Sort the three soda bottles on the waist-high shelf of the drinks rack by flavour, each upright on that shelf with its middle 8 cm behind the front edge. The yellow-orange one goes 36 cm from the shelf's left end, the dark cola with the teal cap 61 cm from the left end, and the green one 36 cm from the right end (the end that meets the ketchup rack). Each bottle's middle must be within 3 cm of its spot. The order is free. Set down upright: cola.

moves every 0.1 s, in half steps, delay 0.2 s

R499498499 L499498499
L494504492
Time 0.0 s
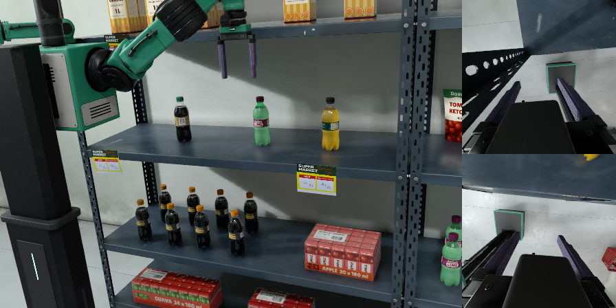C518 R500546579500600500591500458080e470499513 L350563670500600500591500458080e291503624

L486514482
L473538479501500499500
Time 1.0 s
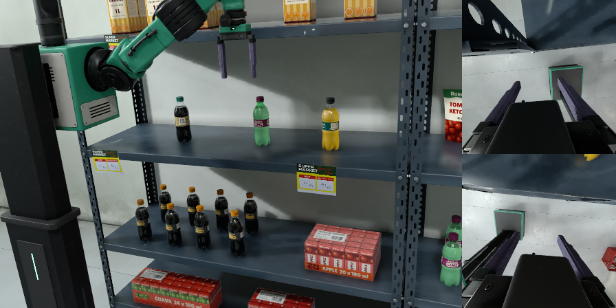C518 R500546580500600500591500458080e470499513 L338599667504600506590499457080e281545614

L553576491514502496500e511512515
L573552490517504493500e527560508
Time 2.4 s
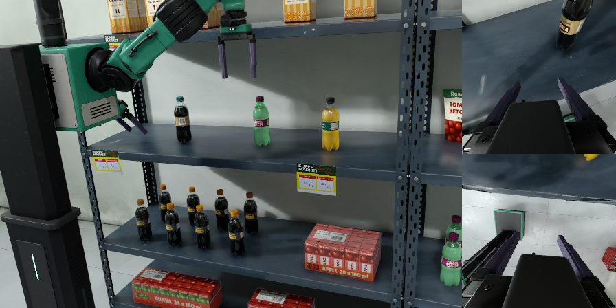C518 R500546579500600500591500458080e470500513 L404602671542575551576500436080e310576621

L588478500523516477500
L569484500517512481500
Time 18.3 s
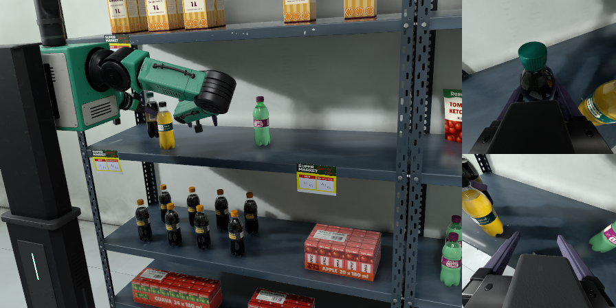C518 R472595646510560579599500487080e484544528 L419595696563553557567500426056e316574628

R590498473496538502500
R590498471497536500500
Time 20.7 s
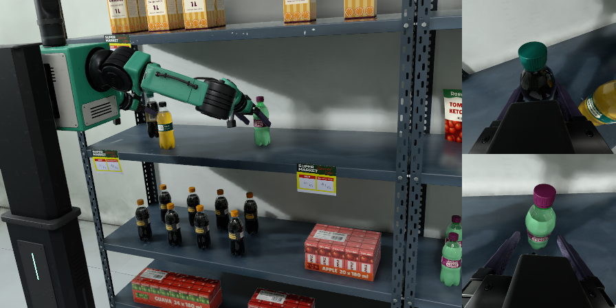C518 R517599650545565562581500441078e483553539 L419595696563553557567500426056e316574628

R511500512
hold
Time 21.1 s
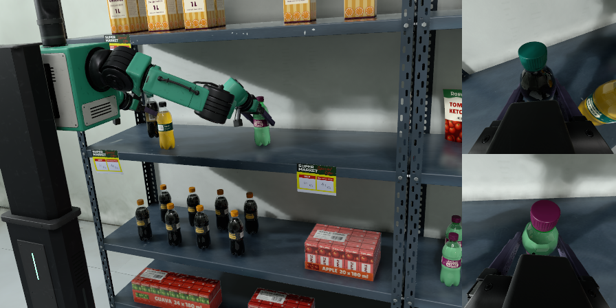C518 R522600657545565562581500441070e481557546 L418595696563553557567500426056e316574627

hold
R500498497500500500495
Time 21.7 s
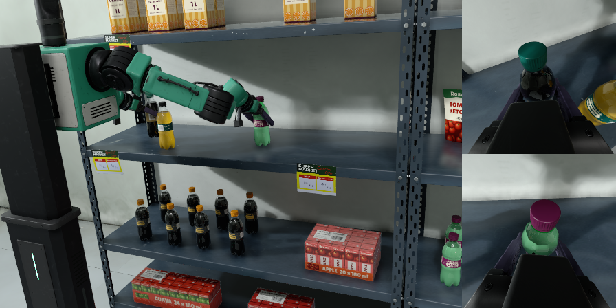C518 R522601657545564562581500441060e481557546 L419595696563553557567500426056e316574627

hold
hold
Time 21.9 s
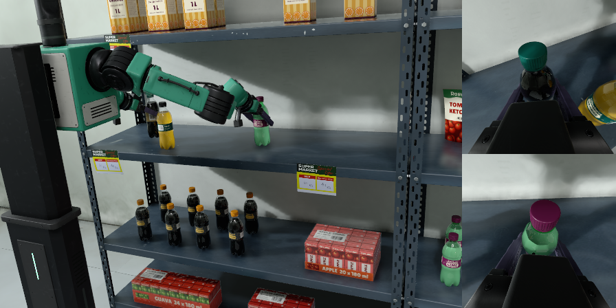C518 R522601657545564562581500441057e481557546 L419595696563553557567500426056e316574627

R499486499
R497478497
R497470497
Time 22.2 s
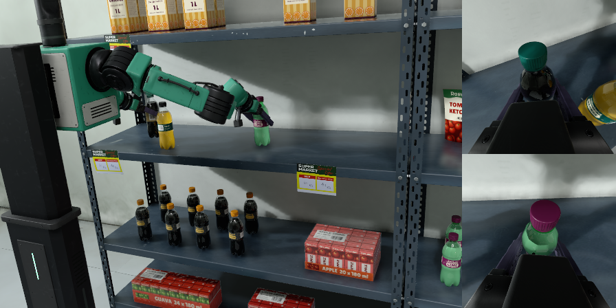C518 R522601657545565562581500441056e481557546 L419595696563553557567500426056e316574627

R497472497
R497478497
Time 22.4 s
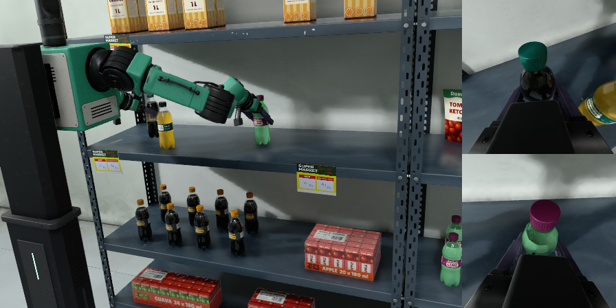C518 R522598657545565562581500441056e482556546 L419595696563553557567500426056e316574627

hold
hold
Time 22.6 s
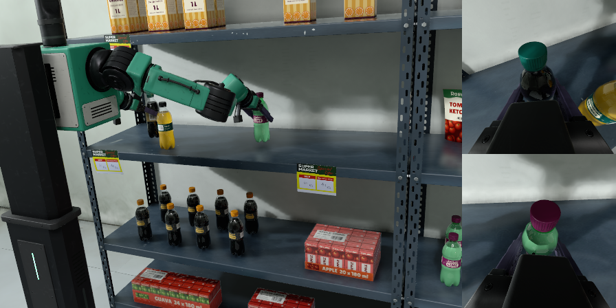C518 R522596657545565562581500442056e482555546 L419595696563553557567500426056e316574627

hold
R510496482 L488496484
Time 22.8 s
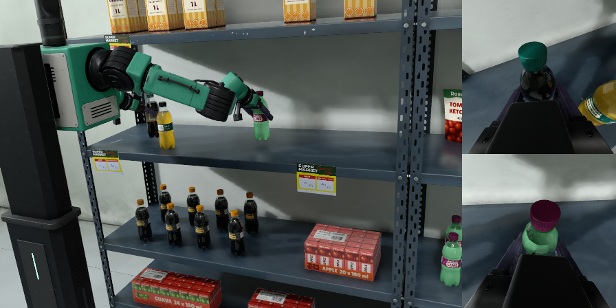C518 R522595657545565562581500441056e482555546 L419595696563553557567500426056e316574627

R525494466 L474496466
R545494443 L458496439
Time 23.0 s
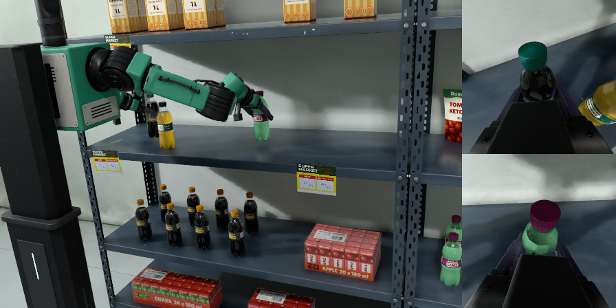C518 R522596656545565562581500442056e482555546 L418595696563553557567500426056e316574627

R558494429 L451496414
R550492438 L459496399
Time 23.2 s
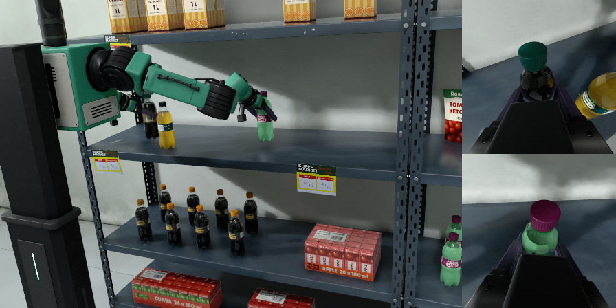C518 R526596652544565562581500442056e483553543 L415595692563553557567500426056e313574626

R532494458 L477498394500498500500
R513498479 L504500396
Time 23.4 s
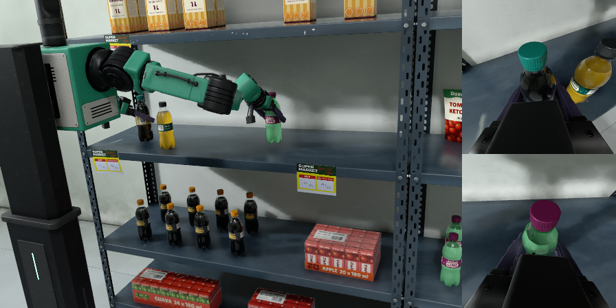C518 R533595644544564562581500442056e484549537 L410594681563553557567500426056e306574621

R502496494 L529500400500502500500e525532469
L552498405500504500500e547538477
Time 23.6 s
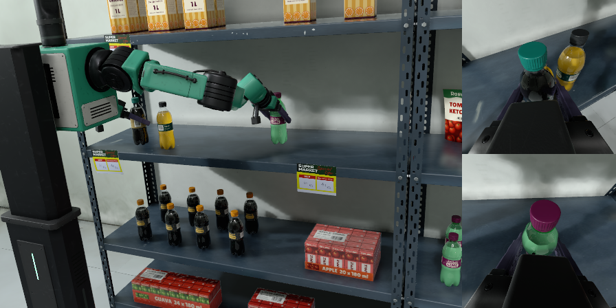C518 R536595641545564562581500442056e484547535 L409594669562553558568500427056e302575615

L567498410499506499500e565542481
L576496418499510499500
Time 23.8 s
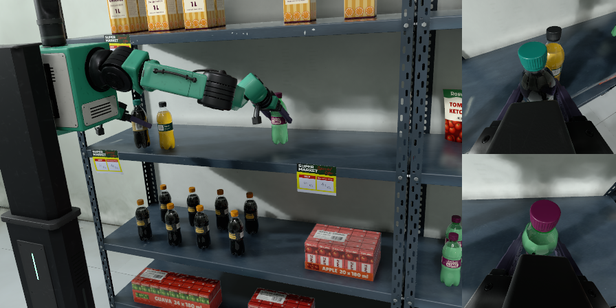C518 R537595641545565562581500441056e484546534 L415595657562553557567501426056e308581610

L583496427501514499500
L591496436501516499500
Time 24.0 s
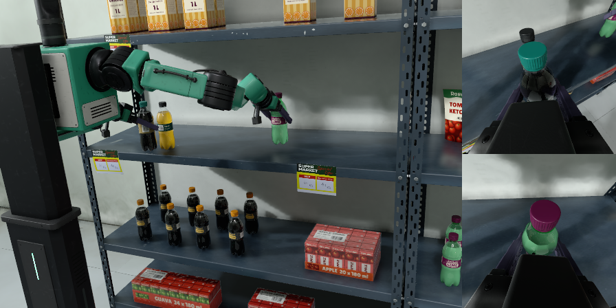C518 R537595641545565562581500441056e485546534 L424595648564553555565500424056e316585608

L596496446499518499500
L601496461499522499500
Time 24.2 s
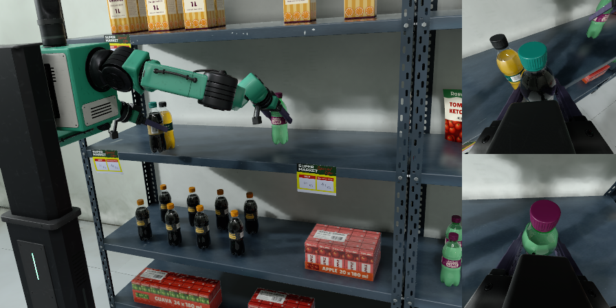C518 R537595641545565562581500441056e485546534 L432595642567553553562501421056e321587608

L605496475500524500500e582490525
L606496492499524499500e583480530
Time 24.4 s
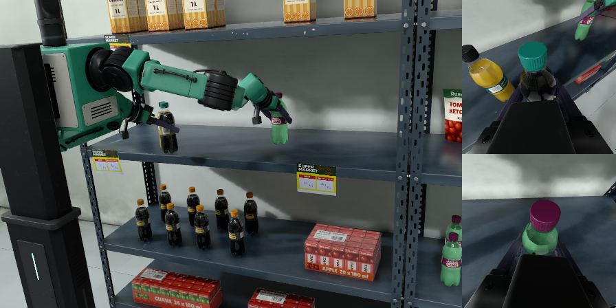C518 R537595641545565562581500441056e485546534 L447595637571553546554500416056e335588608

L605496502499524499500e581472529
L604494509499522499500e581464529
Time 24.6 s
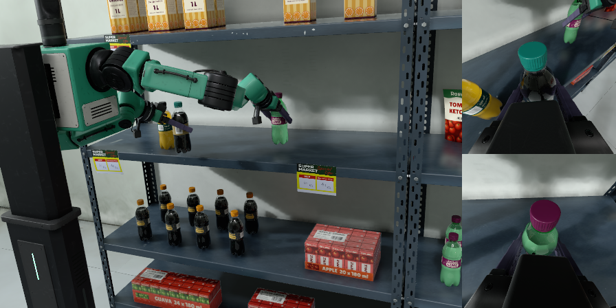C518 R537595641545565562581500441056e485546534 L459595636575553540547500412056e345586611

L603494514500522500500
L594494514501522499500
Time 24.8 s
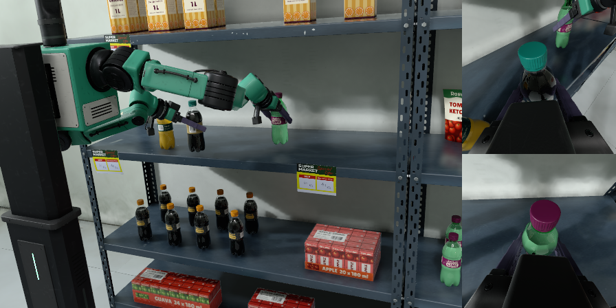C518 R537595641545565562581500441056e485546534 L471595637578553533539500408056e354583614

L583496512500520497500
L556506509499512499500
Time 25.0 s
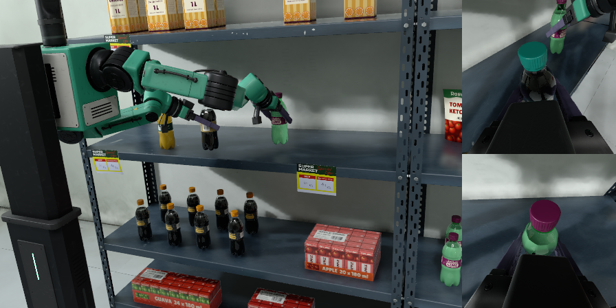C518 R537595641545565562581500441056e485546534 L480595638580554528533501406056e358580616

L529514507499506499500
L509518502
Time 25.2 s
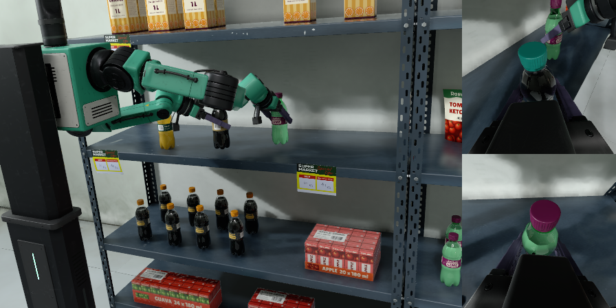C518 R537596641545565562581500441056e485546534 L490595640582553523526500404056e366575617

L499514501
L494508500500500500500
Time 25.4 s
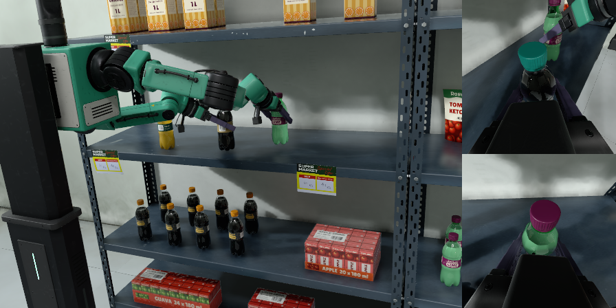C518 R537596641545565562581500441056e485546534 L492598640582553521525500403056e369573617

L494500500
hold
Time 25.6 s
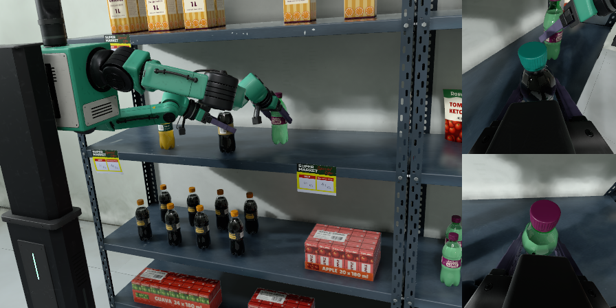C518 R537595641545565562581500441056e485546534 L492600640582553521525500403056e370573616

hold
L496498499500500500524
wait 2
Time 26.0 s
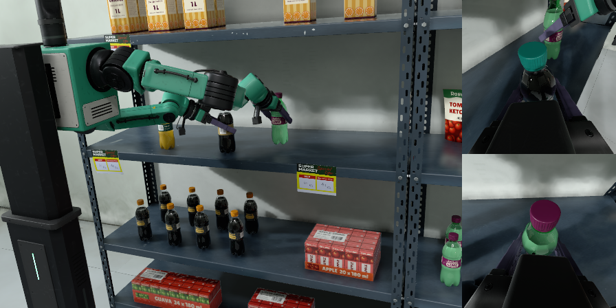C518 R537595641545565562581500441056e485546534 L492600640582553521524500403056e370573616

hold
R499496492501502499500 L489496498
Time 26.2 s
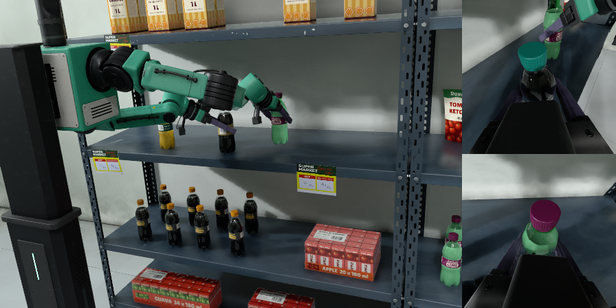C518 R537595641545565562581500441056e485546534 L492600640582553521524500403076e370573616

R504496477501506499500 L476492494
R514494454500512500500 L451486489
